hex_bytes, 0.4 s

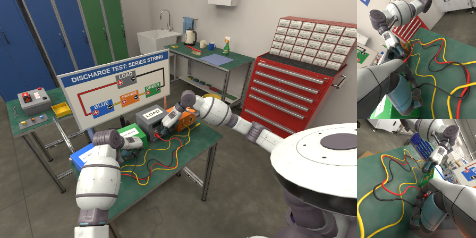R -61 725 814, -20 95 24, -77 0 -63, 0, tips 28 45 133, 30 70 136, 9 56 78. L -235 731 634, -21 96 21, -72 0 -69, 0, tips 28 -44 134, 27 -69 136, 9 -56 79. Base. Camera 1571, 1 61 79, 100 -1 0

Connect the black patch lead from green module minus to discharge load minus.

800800800800800800FFF8008008008008008008008008007DB80280F800800800FFF800800800800800800800800800800800800
